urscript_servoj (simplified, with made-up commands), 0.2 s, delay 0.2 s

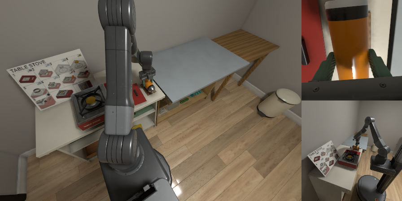R joints 33 53 83 0 44 -33, 467 -343 63, 0 0 -100, 0 -100 0, 56. Torso joints 500. Base. Camera -105 -39 732, 51 -29 -81, -50 -86 0
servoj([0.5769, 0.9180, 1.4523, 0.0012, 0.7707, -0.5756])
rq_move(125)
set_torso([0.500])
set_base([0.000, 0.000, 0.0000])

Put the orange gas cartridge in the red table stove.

servoj([0.4269, 0.8005, 1.5520, 0.0017, 0.7894, -0.4263])
rq_move(148)
set_base([0.000, 0.000, 0.0001])
